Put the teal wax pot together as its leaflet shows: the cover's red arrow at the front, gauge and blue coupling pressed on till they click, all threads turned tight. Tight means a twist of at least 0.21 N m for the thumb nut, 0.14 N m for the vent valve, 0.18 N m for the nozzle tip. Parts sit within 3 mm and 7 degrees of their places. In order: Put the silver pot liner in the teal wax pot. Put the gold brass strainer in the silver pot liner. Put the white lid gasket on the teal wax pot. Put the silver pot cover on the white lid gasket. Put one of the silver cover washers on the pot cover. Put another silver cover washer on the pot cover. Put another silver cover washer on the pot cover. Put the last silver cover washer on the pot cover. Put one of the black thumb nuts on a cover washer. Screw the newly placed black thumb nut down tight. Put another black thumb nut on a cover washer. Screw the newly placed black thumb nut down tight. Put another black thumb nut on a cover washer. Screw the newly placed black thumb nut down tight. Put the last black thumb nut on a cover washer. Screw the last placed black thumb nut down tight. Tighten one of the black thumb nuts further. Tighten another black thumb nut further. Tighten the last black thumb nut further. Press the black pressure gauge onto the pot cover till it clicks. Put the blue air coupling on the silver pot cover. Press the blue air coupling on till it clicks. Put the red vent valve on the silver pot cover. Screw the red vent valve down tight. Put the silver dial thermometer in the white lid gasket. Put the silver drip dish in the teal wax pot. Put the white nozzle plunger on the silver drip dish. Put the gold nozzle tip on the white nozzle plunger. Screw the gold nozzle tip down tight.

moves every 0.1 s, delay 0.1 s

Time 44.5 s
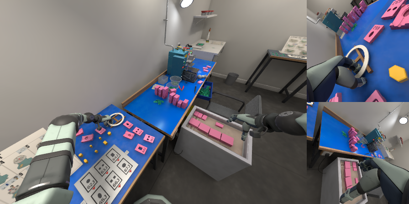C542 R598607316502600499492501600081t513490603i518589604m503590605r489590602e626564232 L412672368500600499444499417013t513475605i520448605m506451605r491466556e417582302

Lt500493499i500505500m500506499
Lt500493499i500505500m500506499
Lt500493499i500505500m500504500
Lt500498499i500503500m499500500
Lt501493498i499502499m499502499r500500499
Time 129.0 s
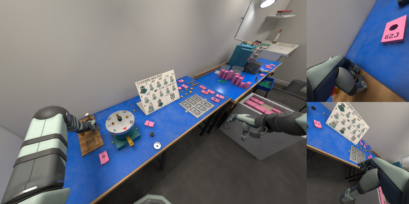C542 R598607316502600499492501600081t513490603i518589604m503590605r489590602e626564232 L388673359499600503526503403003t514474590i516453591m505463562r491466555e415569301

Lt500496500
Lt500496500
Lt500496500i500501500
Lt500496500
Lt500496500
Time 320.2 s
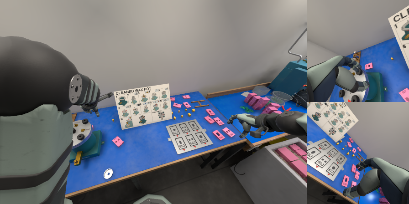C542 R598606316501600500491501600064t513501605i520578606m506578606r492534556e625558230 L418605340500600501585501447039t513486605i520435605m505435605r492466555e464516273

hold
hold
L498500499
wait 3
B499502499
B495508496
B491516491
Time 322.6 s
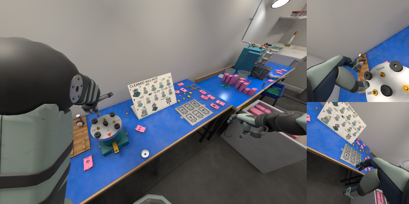C542 R598606316502600500491500600064t513501605i520578606m506578606r492534556e625558231 L418606341500600501584500446039t513486605i520435605m505435605r492466555e465516274

B485526485
B489518489
B494510494
hold
hold
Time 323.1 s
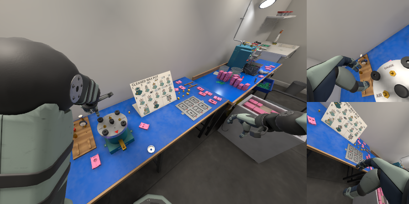C542 R599606317502600500491500600064t513501605i520578606m506578606r492534556e626558231 L419606341500600501584500446039t513486605i520435605m505435605r492466555e465516274

hold
hold
hold
hold
hold
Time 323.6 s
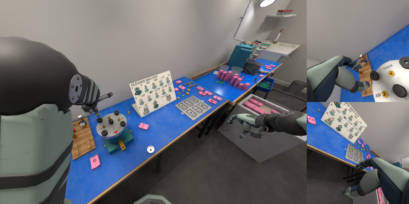C542 R598606316501600500491501600064t513501605i520578606m506578606r492534556e625559230 L418606340500600501584501446039t513486605i520435605m505435605r492466555e464516273

hold
hold
hold
L498503500500497500500
L498507501500494500500
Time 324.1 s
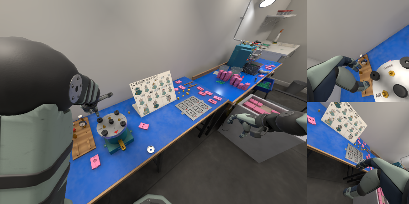C542 R598606316501600500491501600064t513501605i520578606m506578606r492534556e625558230 L418606340500600501584501446039t513486605i520435605m505435605r492466555e464516273

L498513503500489500500e497509514
L498517505500485500500e493512519
L498520505500485500500
L498520504500487500500
L499516502500491500500
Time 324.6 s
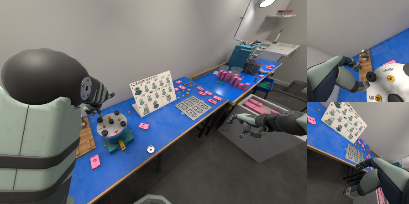C542 R598606316501600500491501600064t513501605i520578606m506578606r492534556e625558230 L418613343499600500594501466039t513486605i520435605m505435605r492466555e463521281

L498511500500495500500
L499506499
hold
hold
hold
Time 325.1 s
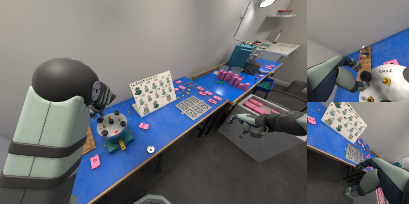C542 R598606316501600500491500600064t513501605i520578606m506578606r492534556e625559230 L418619344499600500597501474039t513486605i520435605m505435605r492466555e463525285

L499502499
L498505499
L498508499
L499509499
L499508498
L499506498
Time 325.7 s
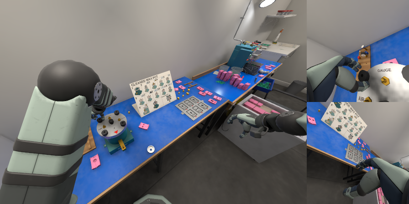C542 R598606316501600500491501600064t513501605i520578606m506578606r492534556e625558230 L417622344499600500597501474039t513486605i520435605m505435605r492466555e462527287

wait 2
L499500499
hold
Lt500498500i500502500m500502500
Lt500495500i500505500m500505500
Li500505500
Lt500495500i500505500m500505500
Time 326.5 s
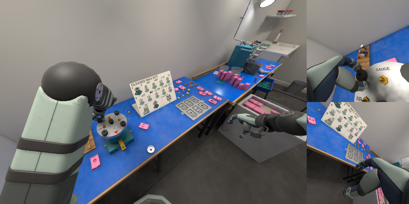C542 R598606316501600500491501600064t513501605i520578606m506578606r492534556e625559230 L418624343499600500597501474036t513485605i520437605m505437605r492466555e462528288

Lt500496500i500505500m500505500
Lt500496500i500505500m500505500
Lt500498500i500501500m501500500
Lt500489498i499505499m500505498r500500499
Lt502478493i498510497m500510496r500500497
Lt503471489i498515495m499515494
L499500499500503500500
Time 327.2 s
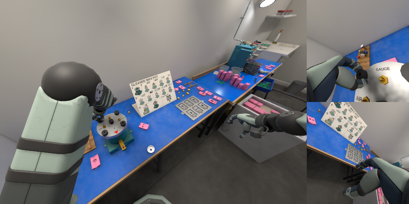C542 R598606316501600500491501600064t513501605i520578606m506578606r492534556e625558230 L418624343499600500597501474024t513478604i520442605m505441605r492466553e462528288

L499499499500523500500t503472489i498517495m499516494r500500498
L499499499500540499500r500500498
L499499499501529499500r500500498
L500499500501510500500r500500498
L500499500
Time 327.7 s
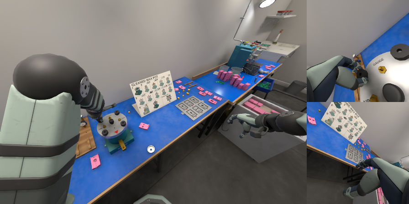C542 R598606316502600500491500600064t513501605i520578606m506578606r492534556e625559230 L418624343500600500579500438023t516478605i520442606m504444605r492466550e459524285

Lt498472489m501513495r500499498
L500499500500504500500
L500500500500524499500
L501500500500541499500t497472488r500499498
L501499500501530500500
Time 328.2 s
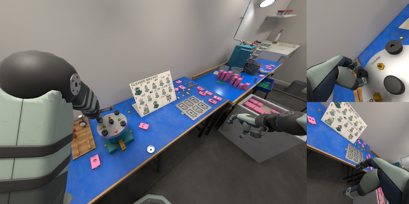C542 R598606316501600500491501600064t513501605i520578606m506578606r492534556e625558230 L417624343500600500562500421023t516478605i520442606m504443605r492465548e455522284

L501499500501511500500
hold
Lt494472489m501512495
L502499500500505499500
L502500499500522499500
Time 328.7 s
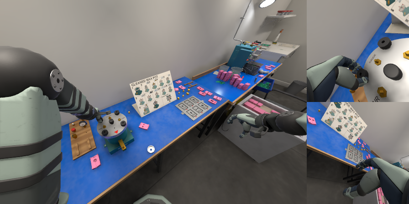C542 R598606316501600500491501600064t513501605i520578606m506578606r492534556e625558230 L417624343499600500546501411022t517478604i519442606m504444605r492464547e449520282

L502500499500536499500t493472488
L502500499500527499500
Lt491472488
L501499498500503500500
hold
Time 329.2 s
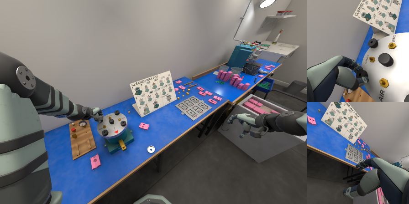C542 R598606316501600500491501600064t513501605i520578606m506578606r492534556e625558230 L418624343500600501512501401021t517477604i520444605m504443605r492464547e437520281

Lt492473489i499513495m500514494
hold
hold
L497499498499512500500
L496499498499522500500
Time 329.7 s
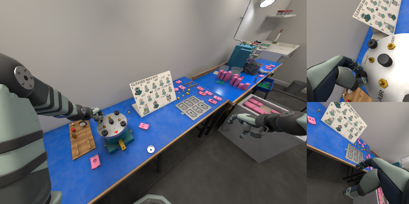C542 R598606316501600500491501600064t513501605i520578606m506578606r492534556e625559230 L418624343500600501509501400020t515477604i521445605m504443605r492464547e436520280

L496499498500516500500t491474488i498512496m501515493
hold
Lt487475489
hold
Lt492480492i498510497m501511495
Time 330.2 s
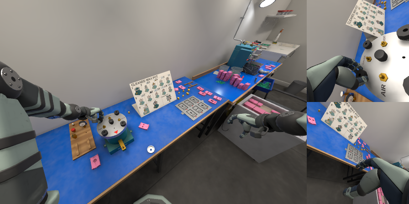C542 R598606316501600500491501600064t513501605i520578606m506578606r492534556e625559230 L418624343500600500491500400020t518476604i521444605m503443605r492464547e430521280

Lt496493498i499503499m501504499
Lt500501500i500499500m500499500
hold
L497500498500501500500t498501500m500499500
L498500499t498501500i500500499
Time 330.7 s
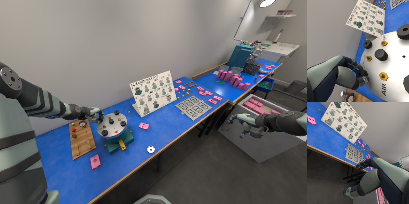C542 R598606316501600500491501600064t513501605i520578606m506578606r492534556e625559230 L418624343500600500491500400024t520478604i521441605m503441605r492464547e430521280

Lt499503500i500498500m500498500
Lt497508500i500494500m500493500r500501502
Lt494510500i499492500m501492499r500502505
Lt495507500i499495500m502495500r500502507
Lt496503500m502499500
Li499501500r500500504
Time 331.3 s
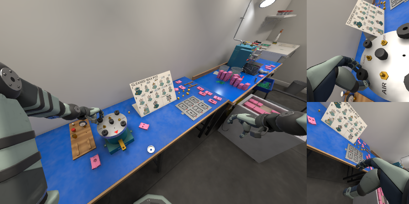C542 R598606316501600500491501600064t513501605i520578606m506578606r492534556e625558230 L417624343500600500490500400040t515487604i521434605m504434605r492466551e430521280

hold
hold
Lr500500501
hold
L500499499
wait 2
L500500498
hold
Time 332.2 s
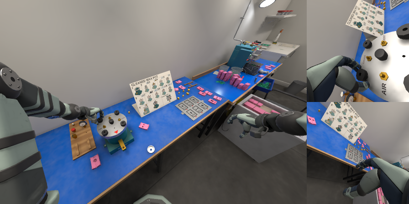C542 R598606316501600500491501600064t513501605i520578606m506578606r492534556e625558230 L418624343500600500490500400040t513487604i520435605m505435605r492466555e430521280

L499499499
L499495500
L500491499
L502485498500497500500
L505482498500493500500
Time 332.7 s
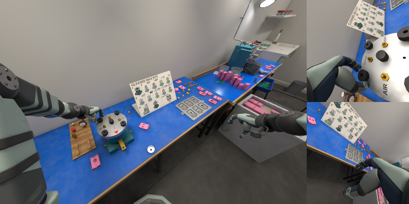C542 R598606316501600500491501600064t513501605i520578606m506578606r492534556e625558230 L418621343500600500491500400040t513487604i520435605m505435605r492466555e431520279

L511484497500486500500
L517489496500479500500
L522493496500474500500
L524495496500472500500
L524497495500471500500
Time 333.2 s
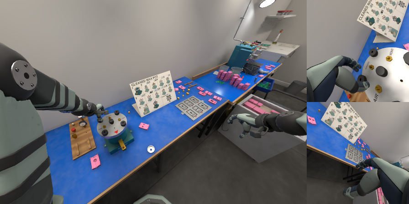C542 R598606316501600500491501600064t513501605i520578606m506578606r492534556e625558230 L426615342500600500527500404040t513487604i520435605m505435605r492466555e447515275

L523498495501470500500e547506495
L523498495501470500500e529505496
L523498495500470500500e512503500
L522499496500470500500e504504506
L522500496500470500500e501508512
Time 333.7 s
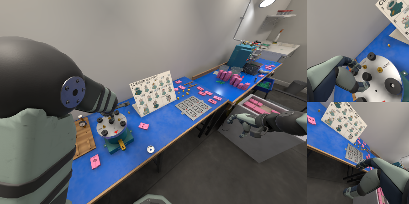C542 R598606316501600500491500600064t513501605i520578606m506578606r492534556e624558230 L440614340499600500575501433040t513487604i520435605m505435605r492466555e466516272

L523501496500470499500e500511516
L523503495500470499500e504515518
L520506495500473500500e511517517
L516509496500478500500e511518517
L510509497500486500500e504515515
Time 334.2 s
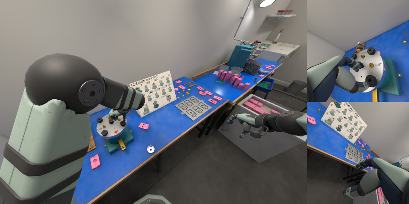C542 R598606316501600500491501600064t513501605i520578606m506578606r492534556e625558230 L452616338500600500598501481040t513487604i520435605m505435605r492466555e468522279

L504507498500493500500e500511511
L500504498500497500500
hold
hold
hold
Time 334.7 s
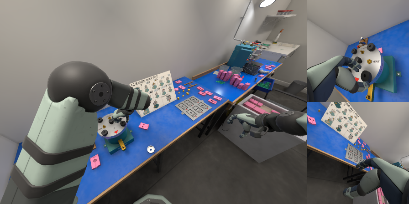C542 R598606316501600500491501600064t513501605i520578606m506578606r492534556e625558230 L454619337499600500600501492040t513487604i520435605m505435605r492466555e469526284

L499502500
L498505500
L498508499
L498510499
L499510499
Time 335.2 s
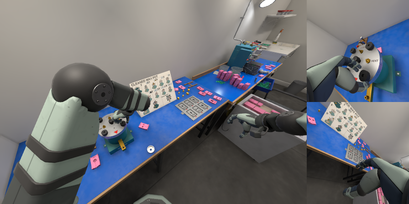C542 R598606316501600500491501600064t513501605i520578606m506578606r492534556e625558230 L454621337499600500600501492040t513487604i520435605m505435605r492466555e469527285

L499507499
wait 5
L498500499
hold
hold
hold
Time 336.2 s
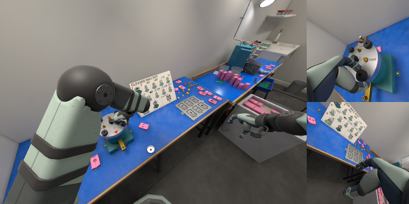C542 R598606316501600500491501600064t513501605i520578606m506578606r492534556e625558230 L454624337499600500600501492040t513487604i520435605m505435605r492466555e469529287

Lt500496500i500503500m500504500
Lt500495500i500504500m500505500
Li500504500m500505500
Lt500496500i500504500m500505500
Lt499497500i500504500m500505500
Lt499497500i500504500m500505500
Lt500496500i500504500m500501500
Lt500501500i500504500m500500499
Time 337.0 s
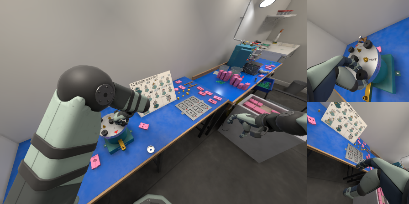C542 R598606316501600500491501600064t513501605i520578606m506578606r492534556e625558230 L454624337499600500600501492027t513481604i520442605m505442606r492466555e469529287

Lt500498500i501500500m500503499
Lt500494499i500502500m500505499r500500499
Lt500492498i500502499m500506498r500500497
Lt500491498i499504499
L499499499500512500500m500506498
L500498499500534500500r500500498
L500498499500548500500r500500498
L499498499501552499500r500500498
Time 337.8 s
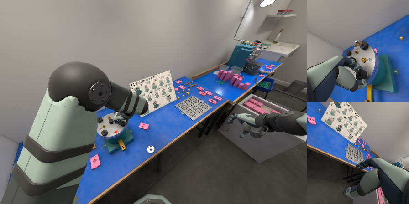C542 R598606316501600500491501600064t513501605i520578606m506578606r492534556e624558230 L454624337499600500595501468025t513480604i520443605m505442605r492466552e467525283

L499498499501553499500t500491498i500505499m500507498r500500498
L499498499500552500500t500490498m500508498r500500498
L499498499500552500500t500489498r500499498e451490494
L498498498501550500500i499505499r500499498e460494494
L498499497501550500500e473499497
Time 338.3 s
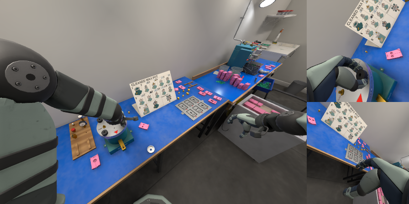C542 R598606316501600500491501600064t513501605i520578606m506578606r492534556e625558230 L454624337500600499525499403024t513480604i520444605m505443606r492466549e448517277

L498499497500552501500r500499499e474505504
L498499498499553501500
L498500498499554500500
L497499497500544499500t498491498i499505499m500507498r500499499
L497499497500522500500t498492498i499504499m500506498
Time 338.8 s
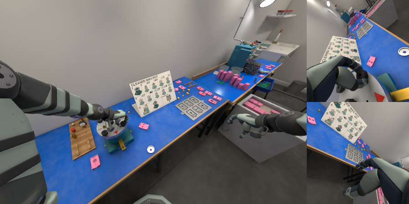C542 R598606316501600500491501600064t513501605i520578606m506578606r492534556e625559230 L454624336500600500433500426024t514480605i520443605m506443606r492464548e431520279

Lt498492498i499505499m500508497
Lt498491498i499506498
L498500498500500500500
hold
L498499498t499490498
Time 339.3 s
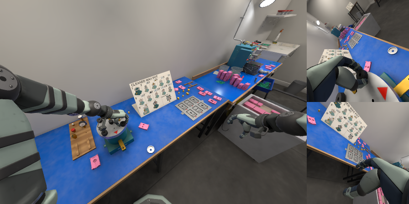C542 R598606316501600500491501600064t513501605i520578606m506578606r492534556e625559230 L454624336500600501419501441024t513479604i520443605m506442606r492464547e427522281

L498499498499510501500t500484495i499509497m499512495r500500501
L498500498499532501500t501474491i499514496m499517493
L498500498499538500500t502473489i498515495m499517492
L498500498499522500500t502472489m499518492
L498500498500506501500r500500499
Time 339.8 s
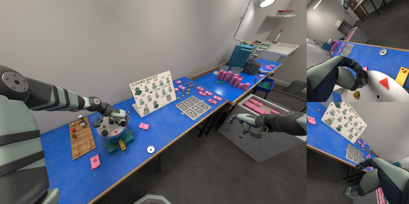C542 R598606316501600500491501600064t513501605i520578606m506578606r492534556e625559230 L454624336500600500403500474022t513478604i520444605m505443606r492464548e426527285

hold
hold
L498500499499523500500
L498500500499542500500
L498501500500530500500t500476491i499513496m501516493
